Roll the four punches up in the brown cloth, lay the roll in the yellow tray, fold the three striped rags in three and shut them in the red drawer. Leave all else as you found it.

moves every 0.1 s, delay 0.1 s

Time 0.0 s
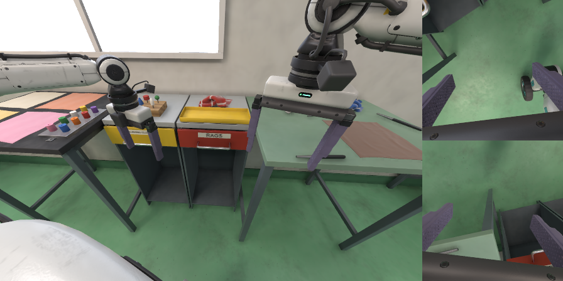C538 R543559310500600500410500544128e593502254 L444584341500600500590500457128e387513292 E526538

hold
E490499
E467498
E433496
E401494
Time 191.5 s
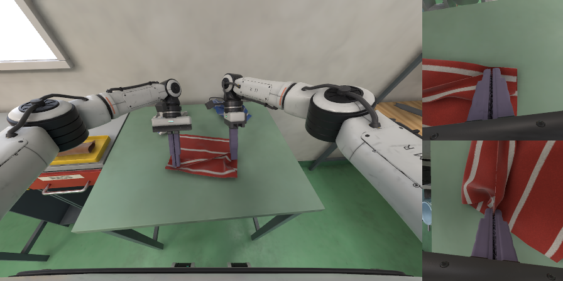C548 R524609326505583444493556583002e560538302 L471609318506576436400500491002e427543299 E500548

R500468498510500501500 L500471495512501501500
R500460495512500501500 L501463492514500501500e467469492
R501460493511500501500e531463493 L501463490513499501500
R501459491510500502500 L501463488512499501500
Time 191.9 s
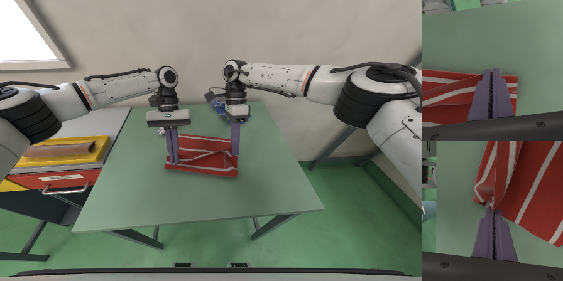C548 R524596325505590457492543590002e575522301 L472597315504587450400500492002e413531296 E500548

R501458487510501502500 L501462485512500501500
R501458482511500501500 L501462482512500501500
R502458478511500501500 L502461479512500501500
R502459476510500501500 L502461476511500501500
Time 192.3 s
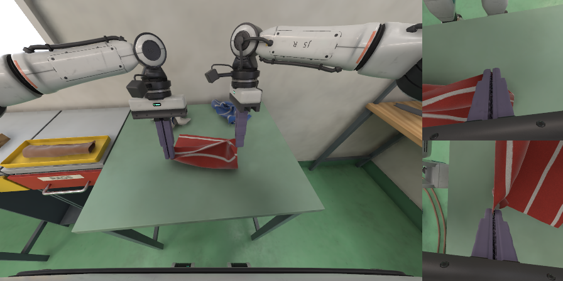C548 R525578318503596474491527596002e587509294 L472580308503595469400501491002e404520290 E500548

R502458476509500501500e518471481 L502462475510500502500e492473488
R502458477508500501500e513472481 L502462476508500502500e495473489
R502459478507500500500 L502461477507501501500e497474489
R502459478506500500500 L502462478507501501500
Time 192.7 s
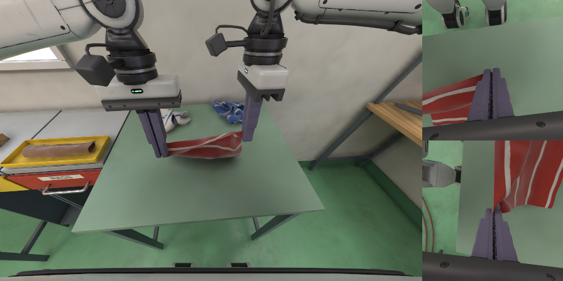C548 R526560308501599488491512599002e594497286 L473563298502599484400500491002e401509285 E500548

R501460479505500500500 L502463478507500501500
R501462481505500500500 L502463478506500501500
R501464481504500500500 L502464479505500501500
R502466482503500501500 L502467480504500500500e504478489
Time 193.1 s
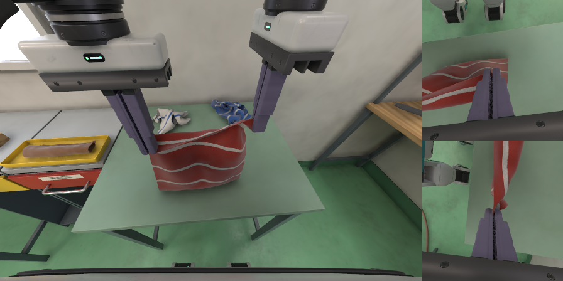C548 R526542299501600497491503600002e596489279 L474546288501600496400500491002e402498281 E500548

R502469485503500501500 L502471482504500500500e504479488
R501481491 L501483488
L500495496
L500500501
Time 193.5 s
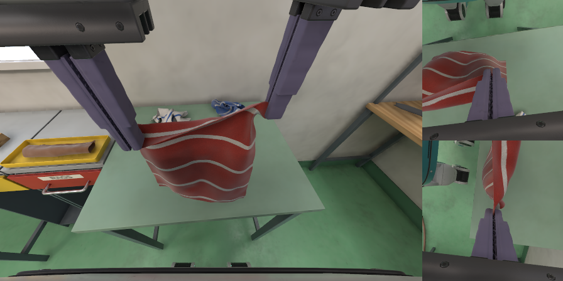C548 R527532294500600500491499600002e597485276 L475536281501600501400501491002e403493278 E500548

hold
hold
hold
hold
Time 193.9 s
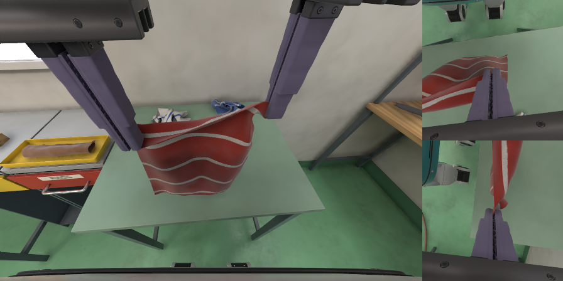C548 R527532294500600500491500600002e597485276 L475536282500600500400500491002e403493278 E500548

R500500500
hold
hold
hold
